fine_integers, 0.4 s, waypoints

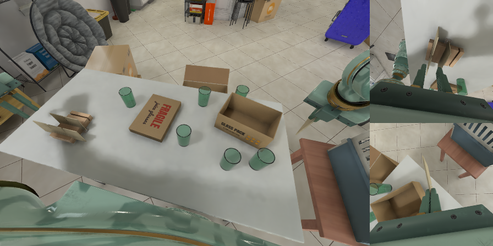R 495 -292 992, 33 -22 -92, -56 -83 0, 1. L 310 627 942, -6 -45 -89, 100 2 -7, 26. Base. Head 15 56. Camera 147 19 1331, 55 15 -82, 26 -97 0
49481,-29201,99173,28396,-8648,5870,130,30974,62718,94247,19522,20169,-5436,2595,0,0,0,2621,9697

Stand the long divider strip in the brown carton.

49523,-29625,99088,28281,-8454,6162,0,30444,64314,91637,19719,20419,-5268,2595,-5,-12,-4,2621,9697
